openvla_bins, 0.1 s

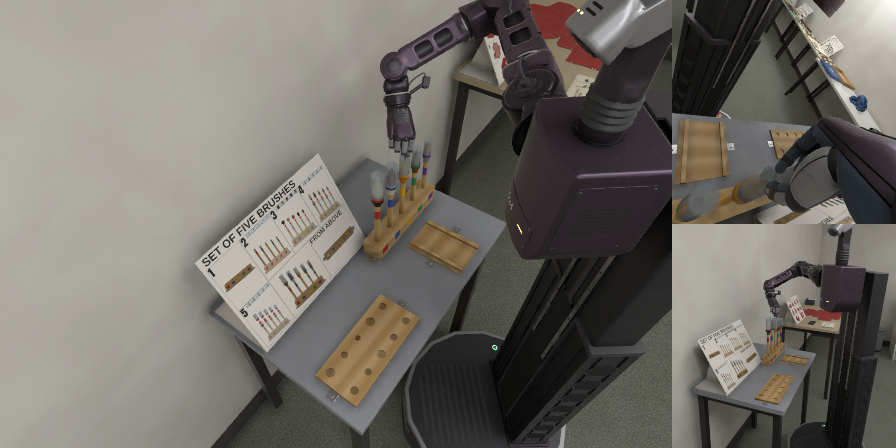R 171 -180 1131, 7 63 77, 13 76 -63, 4, tips 13 26 104, 13 50 105, 5 37 62, -8 34 55, -18 32 50. Base. Camera 1058, -7 -63 -77

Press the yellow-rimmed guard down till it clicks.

128 128 128 128 128 128 13 128 128 128 128 128 128 128 128 129 128 128 128 128 128 128 128 128 128
